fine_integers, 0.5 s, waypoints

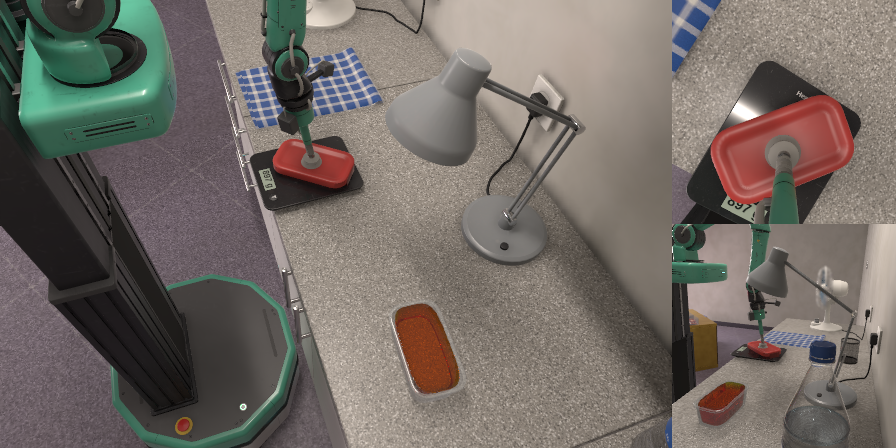R 377 46 41, 15 1 -99, 59 -80 8, 0. Camera 183 -676 813, 20 57 -80, 95 -31 1
37674,4621,4083,29351,9758,2327,0

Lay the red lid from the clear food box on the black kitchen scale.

37652,4614,4149,29300,9749,2259,4000
